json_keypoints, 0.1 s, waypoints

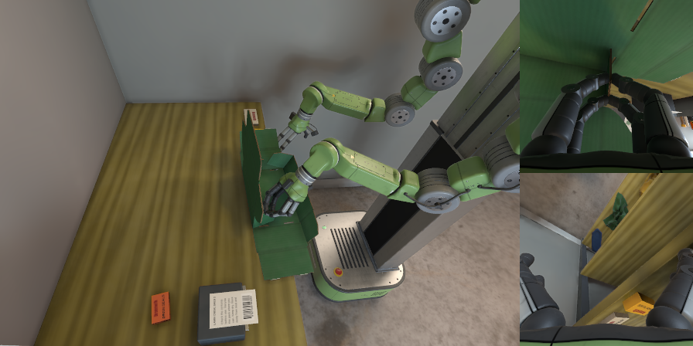R 402 -282 777, 25 1 -97, 75 63 20, 126, tips 18 -100 127, 18 100 130, -18 101 129, -18 -102 129. L 550 103 851, 59 21 -78, -35 93 -2, 0, tips 19 12 145, 18 -2 146, -18 -1 144, -18 7 144. Base. Camera 679 528 1546, -13 -64 -76, -99 12 7
{"right": {"points": [372.0, -283.6, 892.8, 347.8, -328.5, 761.9, 456.9, -235.9, 791.5], "thumb": [18.2, -100.3, 127.4], "index": [18.4, 100.5, 130.2], "middle": [-18.4, 101.5, 129.2], "ring": [-18.4, -101.9, 129.0]}, "left": {"points": [478.1, 78.3, 944.7, 546.0, 112.4, 851.2, 553.1, 93.7, 851.7], "thumb": [18.6, 11.5, 144.8], "index": [18.4, -1.6, 146.4], "middle": [-18.4, -1.0, 143.8], "ring": [-18.4, 7.4, 144.0]}, "base": [0.0, 0.0, 0.000]}

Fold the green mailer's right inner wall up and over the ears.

{"right": {"points": [393.4, -277.3, 941.8, 362.7, -329.9, 815.2, 459.5, -221.7, 831.0], "thumb": [18.2, -86.0, 136.7], "index": [18.4, 80.9, 142.2], "middle": [-18.4, 81.5, 142.1], "ring": [-18.4, -81.0, 142.3]}, "left": {"points": [487.5, 82.8, 932.6, 545.7, 115.8, 832.5, 552.7, 97.1, 832.3], "thumb": [18.6, -4.8, 136.1], "index": [18.4, 26.6, 126.2], "middle": [-18.4, 25.8, 126.9], "ring": [-18.4, -22.7, 128.1]}, "base": [-0.2, 0.0, 0.000]}
